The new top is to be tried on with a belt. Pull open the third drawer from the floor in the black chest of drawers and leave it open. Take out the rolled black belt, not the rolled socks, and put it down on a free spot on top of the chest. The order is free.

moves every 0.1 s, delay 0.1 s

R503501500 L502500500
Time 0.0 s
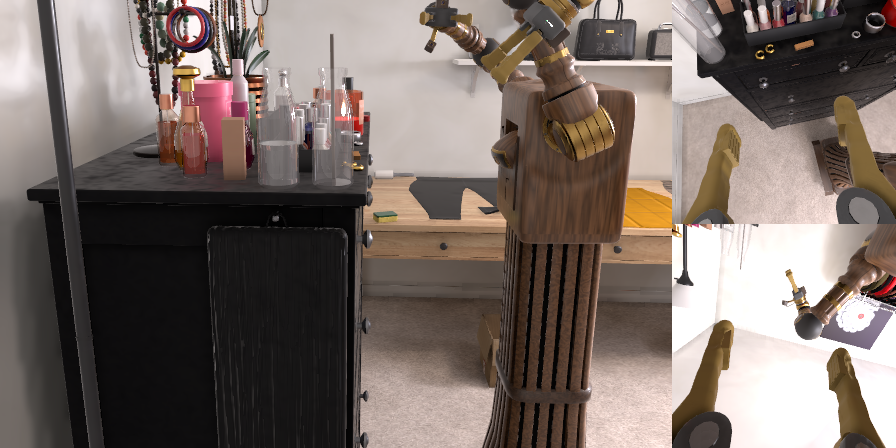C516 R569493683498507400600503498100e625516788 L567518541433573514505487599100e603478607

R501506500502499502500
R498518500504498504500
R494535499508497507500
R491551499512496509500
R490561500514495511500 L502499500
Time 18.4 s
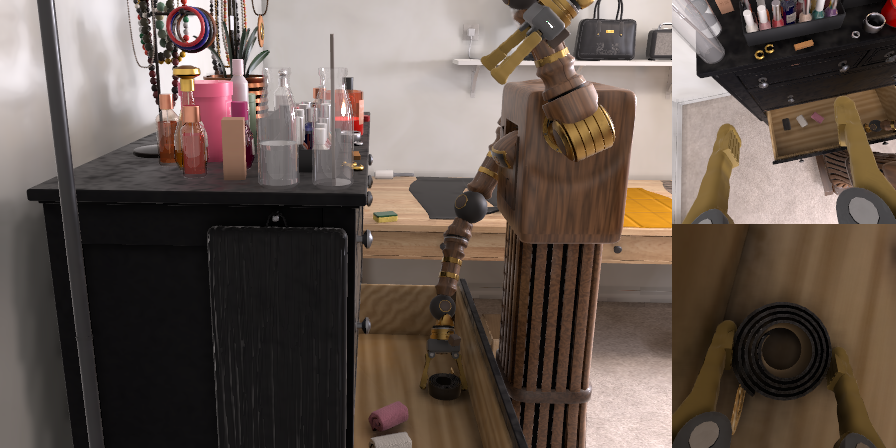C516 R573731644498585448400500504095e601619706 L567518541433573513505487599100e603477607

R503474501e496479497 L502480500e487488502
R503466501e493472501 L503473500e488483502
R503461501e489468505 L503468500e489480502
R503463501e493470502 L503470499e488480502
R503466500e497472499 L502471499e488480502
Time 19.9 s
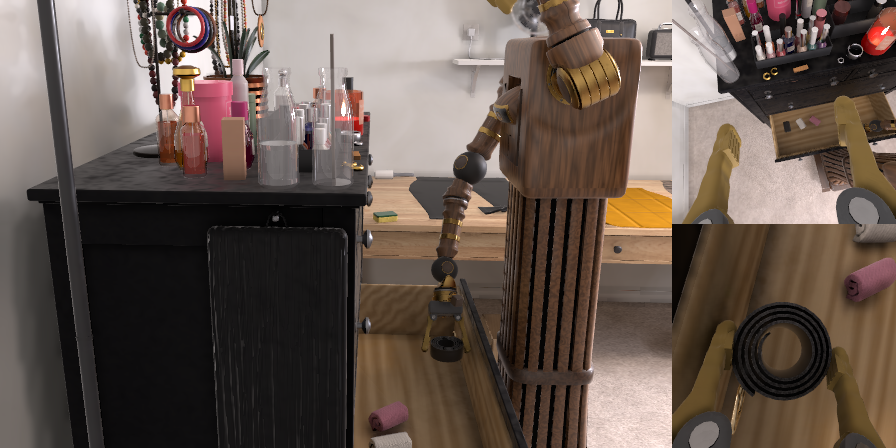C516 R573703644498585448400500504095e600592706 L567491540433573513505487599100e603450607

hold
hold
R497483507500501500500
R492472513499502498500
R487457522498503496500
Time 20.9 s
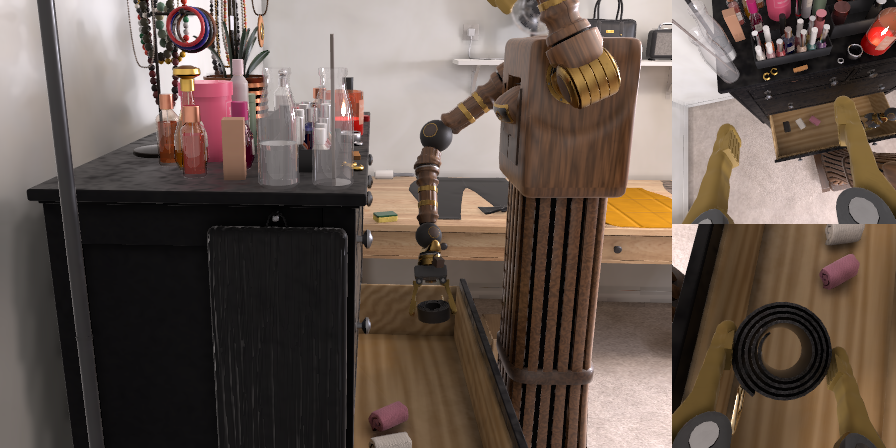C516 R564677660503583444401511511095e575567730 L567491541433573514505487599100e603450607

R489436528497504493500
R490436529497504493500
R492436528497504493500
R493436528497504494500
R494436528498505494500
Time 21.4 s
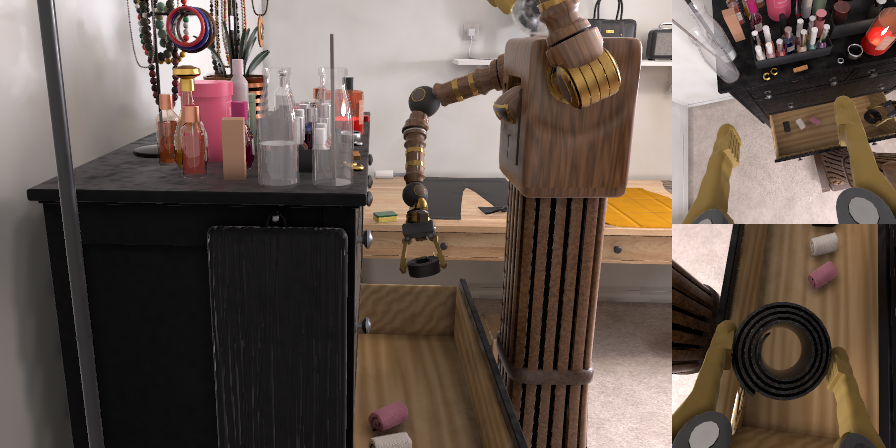C516 R559650674507580440404522517095e572545750 L567491541433573514505487599100e603450607

R495436528499505494500
R497436528499505494500
R497435528499505495500
R498435528499505495500
R498435528500505495500
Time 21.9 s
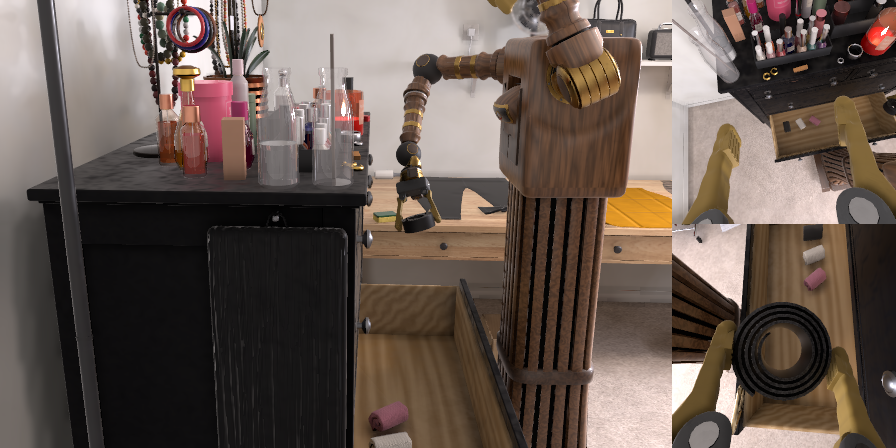C516 R556622687508578438408530526095e578522766 L567491541433573514505487599100e603450607

R499435528501505496500e527466527
R499435528501506496500e528468523
R498435528502507496500e529469520
R498436528502507496500
R498435528502507497500
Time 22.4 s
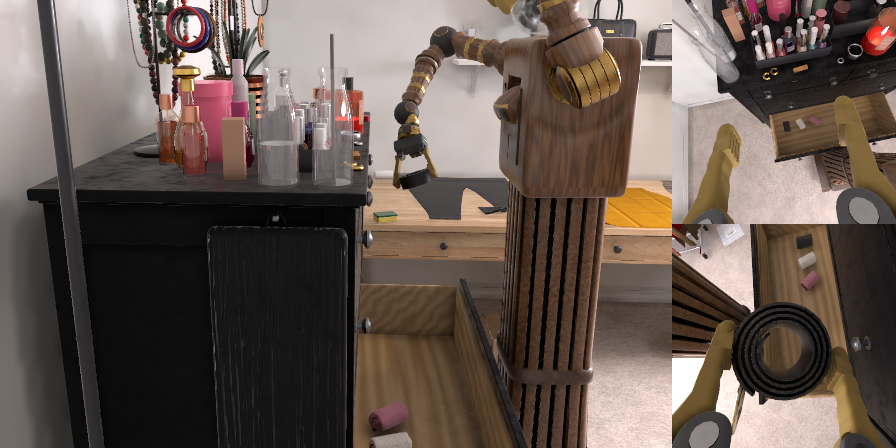C516 R555595699507579439413535535095e594503778 L567490541433573514505487599100e603450607

R498435528503507498500
R496434528503508498500
R495434528504509498500
R492435529505509499500
R490435529505510500500
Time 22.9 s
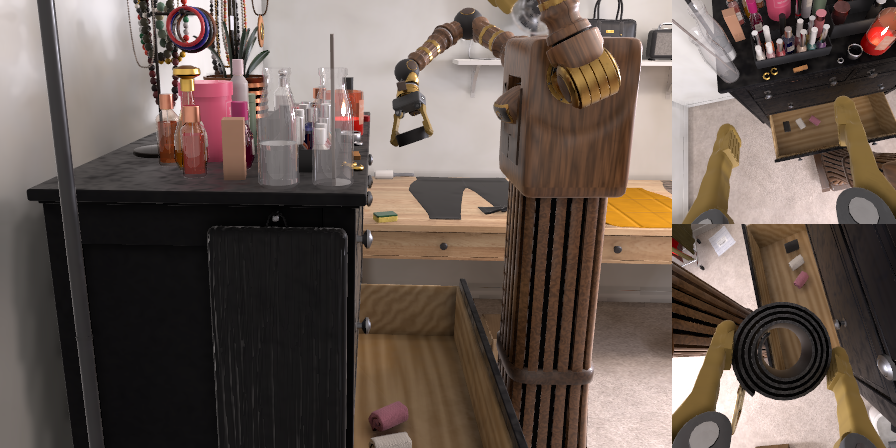C516 R552567711501581442420536548095e612491785 L567490541433573513505487599100e603450607

R486436529505511500500e508482494
R482436529505511501500
R477438529506512502500
R471441529507513503500
R464445528507514503500
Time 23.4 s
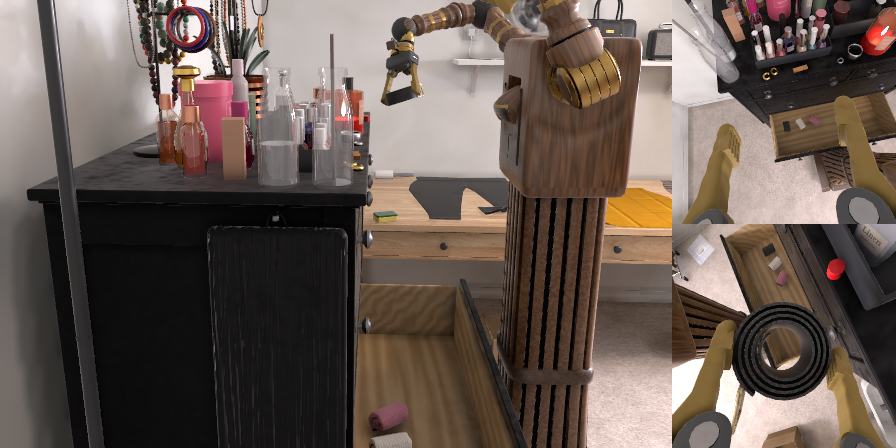C516 R542541723490586449429530564095e621483784 L567490541433573513505487599100e603450607

R458450527507515504500
R452457526507515506500
R446464524507516507500
R441473522507515507500
R438480520507515508500
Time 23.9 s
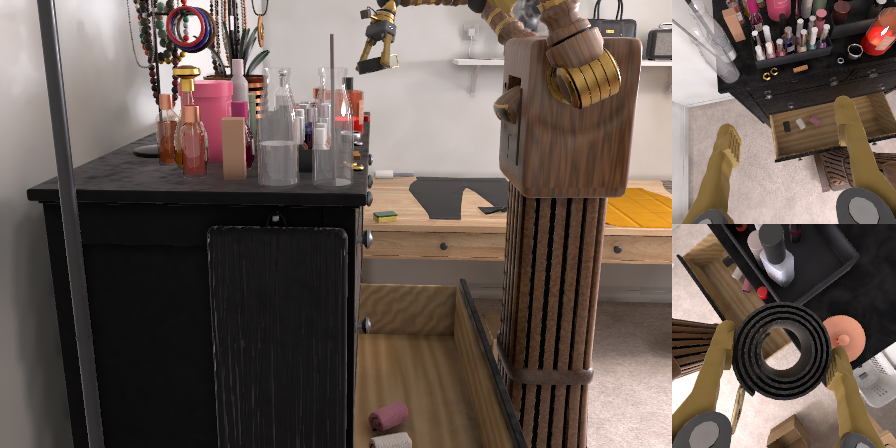C516 R520523734474589462444518581095e614473773 L567490541433573513505487599100e603450607

R436489517507515508500e438504462
R435495516506515509500
R434502514505515509500
R435507512505514509500
R443512507505512508500
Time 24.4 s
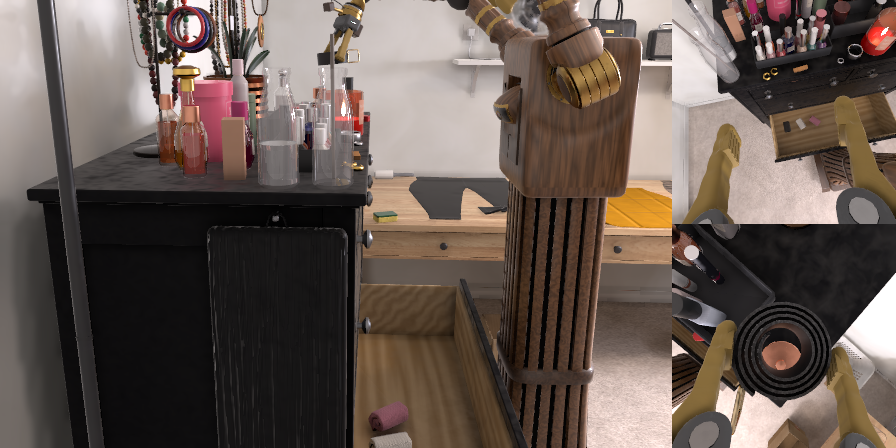C516 R490522741458588477461506592095e595473760 L567490541433573513505487599100e603450607

R453516502504509506500
R466518499503506505500
R477516498502505503500
R489511498502503502500
hold
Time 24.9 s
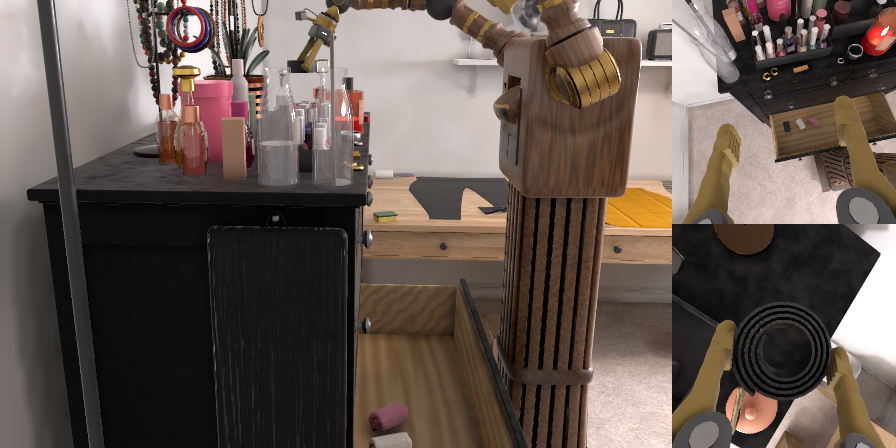C516 R472527742450585485472500596095e582480750 L567490541433573513505487599100e603450607

hold
hold
hold
hold
hold
hold
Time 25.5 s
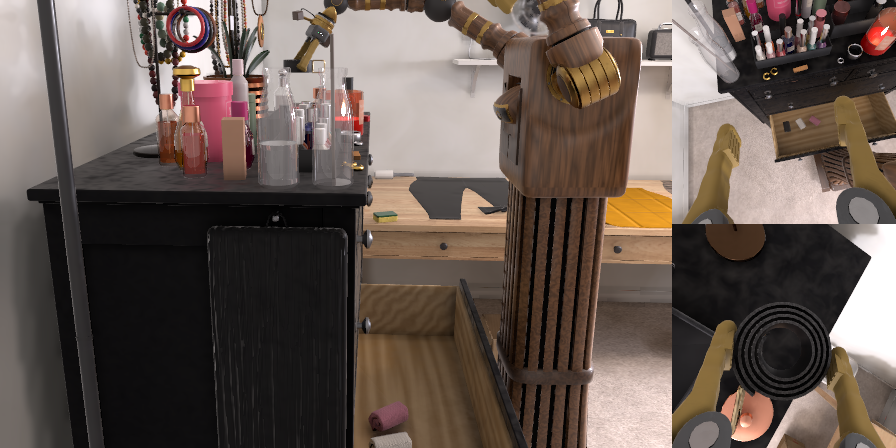C516 R471526742448584486473499596095e581481750 L567490541433573513505487599100e603450607

R512510492
hold
hold
hold
R507519490
R502531488500498497500
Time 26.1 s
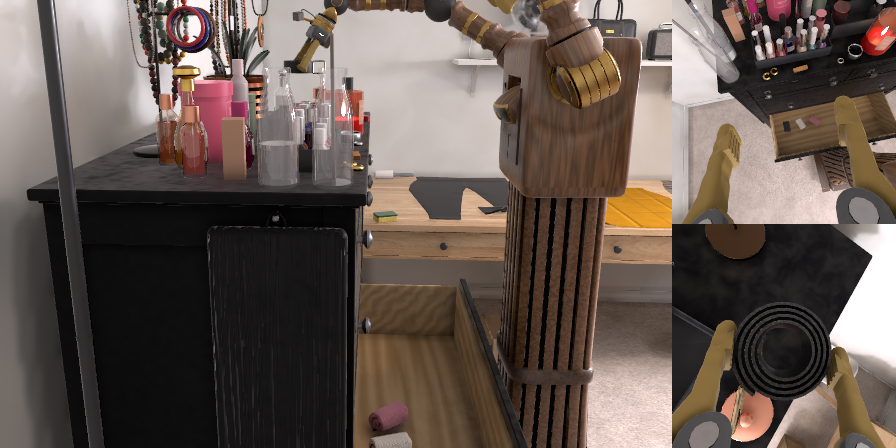C516 R471527742448584486472499596095e581481750 L567490541433573513505487599100e603450607

R497545485
R494553485499498497500
R495559485499498497500
R498559485
R504553486500498497500
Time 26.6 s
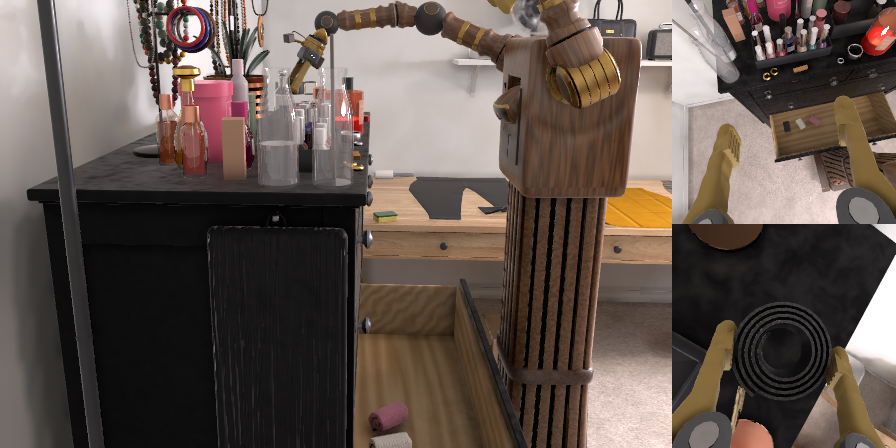C516 R463546740449585485473501596095e573493746 L567491541433573513505487599100e603450607

R509545487
R514536487500497496500
R517531486
R518525485
R518520484
